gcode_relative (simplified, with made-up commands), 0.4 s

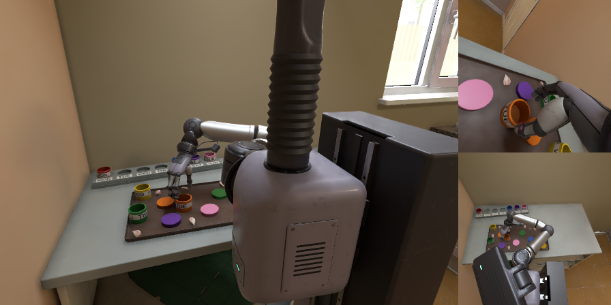R 213 -398 72, 0 0 -100, 62 79 0, 60, tips 13 3 105, 20 75 105, 5 76 106, -8 34 55. Base. Camera 198 325 461, -17 -92 -35, -98 18 0

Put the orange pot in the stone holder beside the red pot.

G91 G1 X-0.7 Y0.5 Z-25.2 A0.1 B-0.1 C0.5 S60.3
